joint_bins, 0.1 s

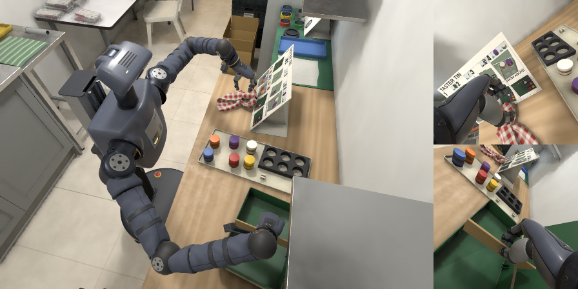R joints 63 45 -30 77 88 -97 -55, 588 -310 142, 10 -4 -99, 23 97 -1, 1, tips 15 38 124, 23 54 125, 6 53 125, -10 43 56, -22 42 51. L joints 68 78 -41 127 77 -89 44, 450 330 205, 0 0 -100, -100 0 0, 40, tips 15 -19 124, 21 -74 125, 4 -75 125, -12 -75 122, -28 -77 109. Torso joints 580. Base. Camera 470 -594 1002, -10 58 -81, 99 16 0

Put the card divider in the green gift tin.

125 128 128 129 128 130 127 0 128 128 128 128 128 128 128 128 128 128 128 128 128 128 128 128 128 128 128 128 128 128 107 128 128 128 128 128 128 128 128 128 128 128 128 128 128 128 128 128 128 128
